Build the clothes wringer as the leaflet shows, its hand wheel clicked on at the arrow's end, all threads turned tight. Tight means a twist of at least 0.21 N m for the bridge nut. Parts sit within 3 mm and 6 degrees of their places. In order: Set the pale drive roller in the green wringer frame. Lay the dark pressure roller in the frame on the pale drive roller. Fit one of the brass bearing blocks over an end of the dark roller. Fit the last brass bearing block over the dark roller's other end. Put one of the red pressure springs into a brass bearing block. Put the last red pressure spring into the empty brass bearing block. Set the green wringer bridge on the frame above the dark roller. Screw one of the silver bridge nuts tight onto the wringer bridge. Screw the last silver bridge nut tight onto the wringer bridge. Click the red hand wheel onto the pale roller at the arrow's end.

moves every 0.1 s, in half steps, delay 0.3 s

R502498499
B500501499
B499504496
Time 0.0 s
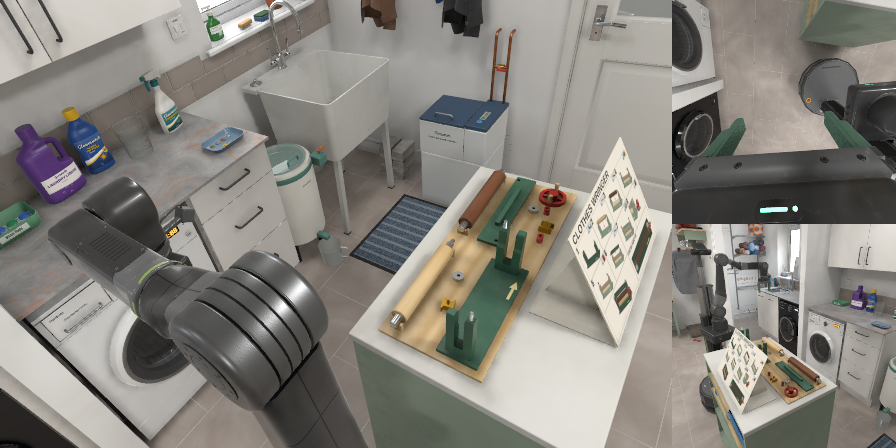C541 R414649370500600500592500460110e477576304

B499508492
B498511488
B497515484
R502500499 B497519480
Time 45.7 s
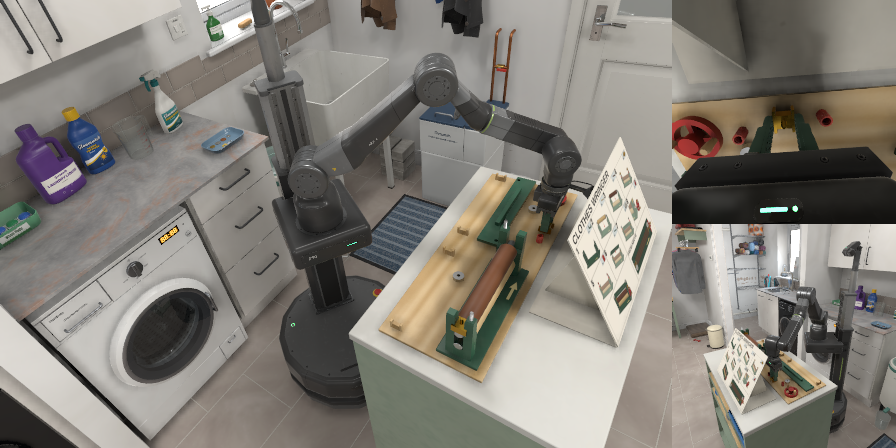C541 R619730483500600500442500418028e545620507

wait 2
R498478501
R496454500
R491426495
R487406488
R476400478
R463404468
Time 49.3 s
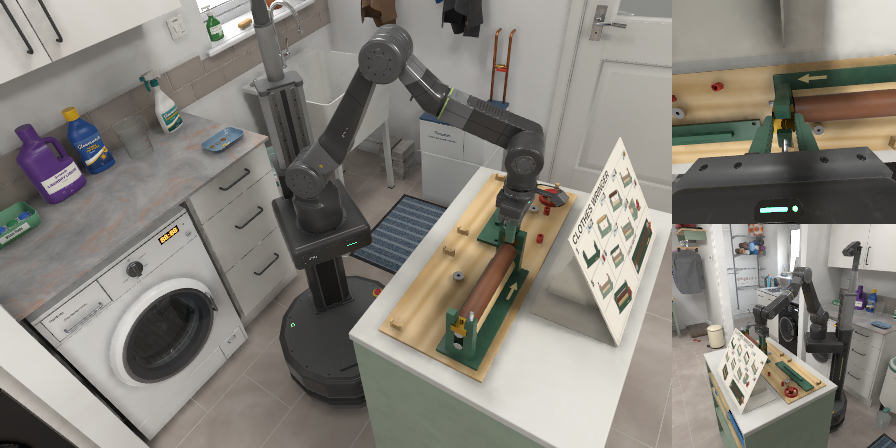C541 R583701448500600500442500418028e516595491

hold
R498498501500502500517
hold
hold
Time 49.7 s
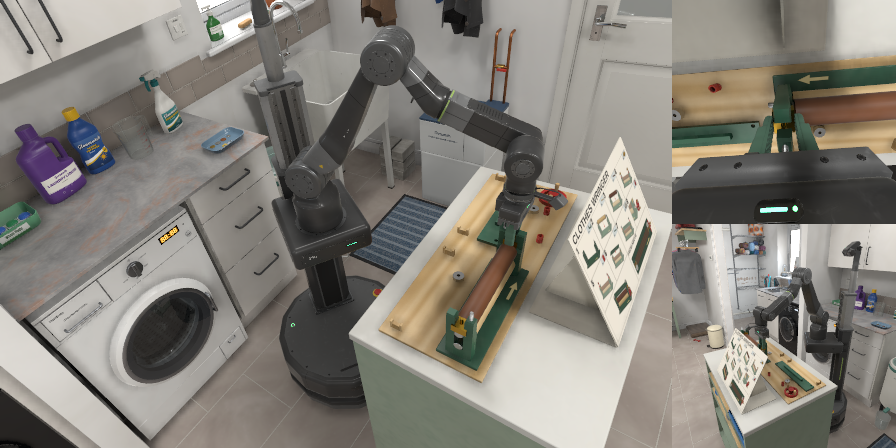C541 R583703448500600500442500418028e517596491

hold
hold
hold
R496478502
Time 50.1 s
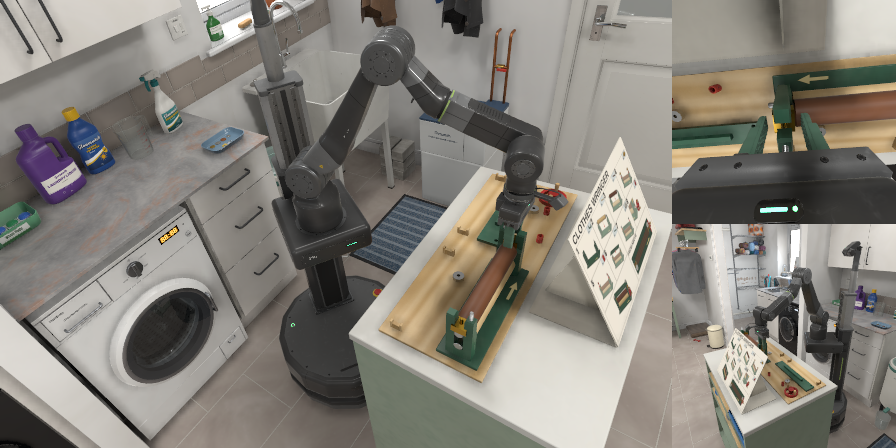C541 R583703448500600500441500419045e517596491

R499454503500500500480
R503426507
R512410519
R528420542
R548442564
R561468579
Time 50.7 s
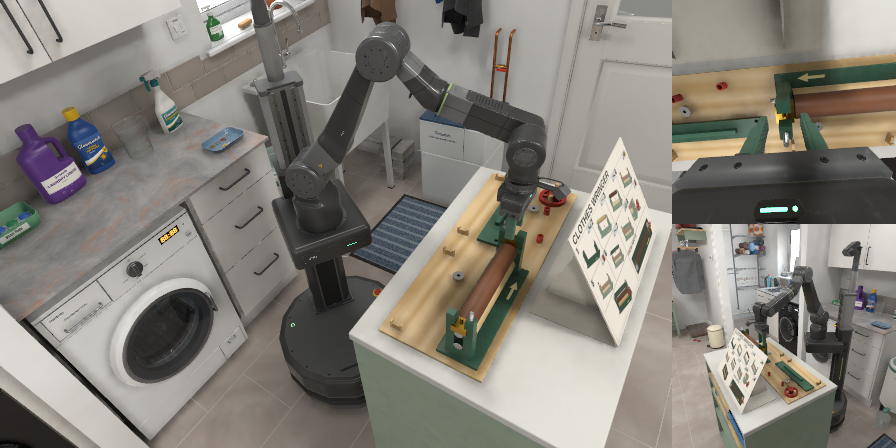C541 R583696448500600500441500419044e514593493

R565486584
R565500584
R565508584
R562520583
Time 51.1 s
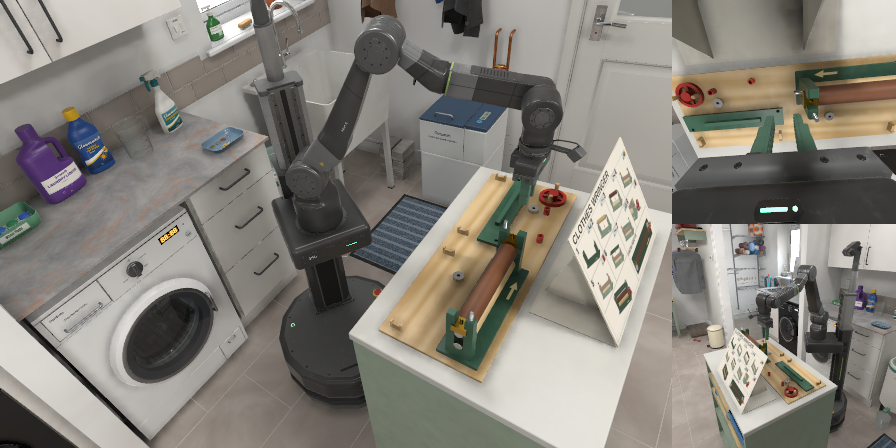C541 R592681458500600500441500419025e515592499

R561530581
R557544576
R552558569501498497500
R545572557
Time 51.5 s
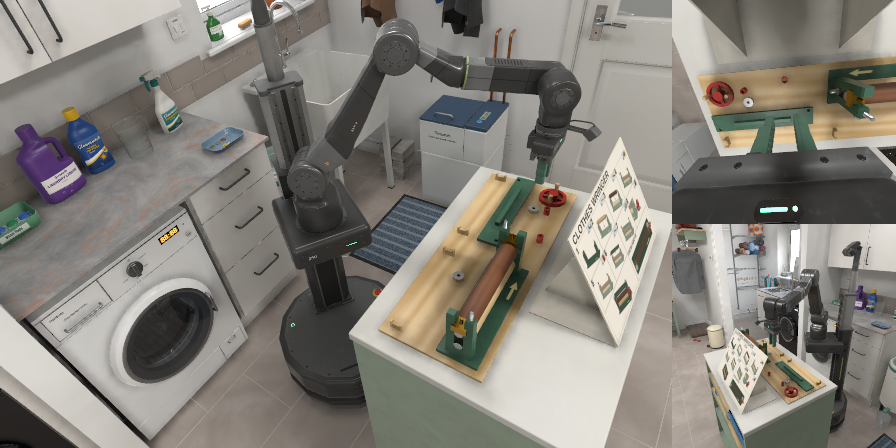C541 R607682477499600500441499419025e524598506

R534584545
R524592531
R512592519
R504572509
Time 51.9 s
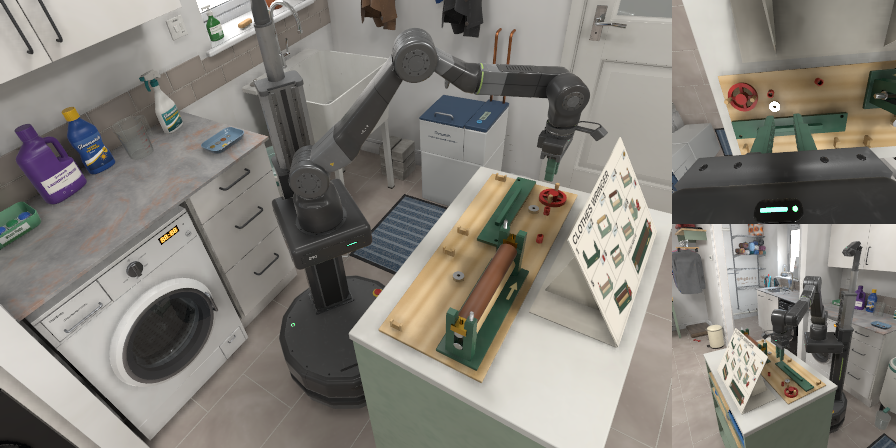C541 R621696494500600500442500418025e535607513

R502546504
R498522501
hold
hold
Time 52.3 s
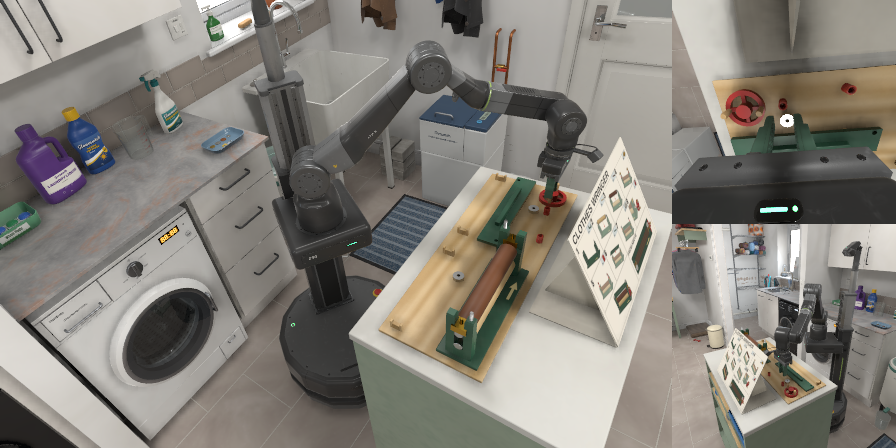C541 R625715499500600500442500418025e542616515

hold
R500518500
R500538500500502500500
R500546500
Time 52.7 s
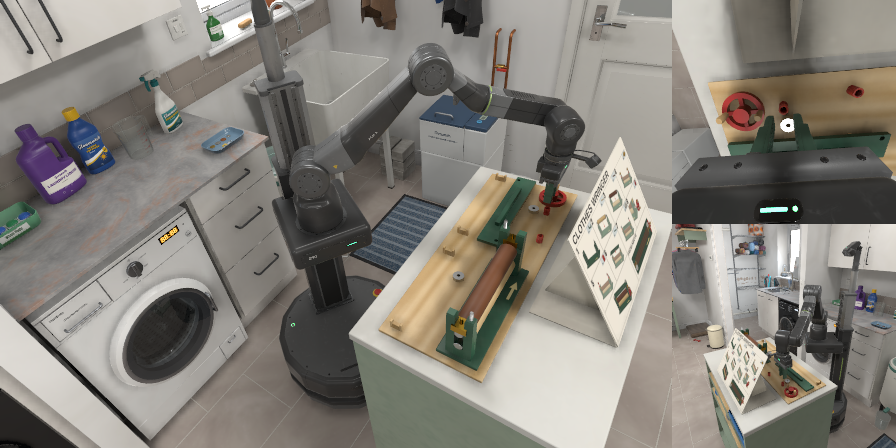C541 R625718499500600500442500418025e543617515

R500538500
R497522499
hold
hold
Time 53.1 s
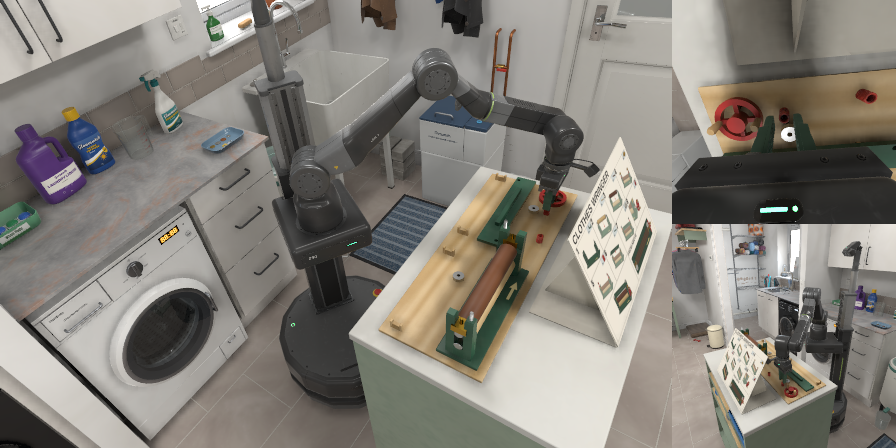C541 R625725499500600500441500419025e545621515

R498498501500500500474
hold
hold
hold
hold
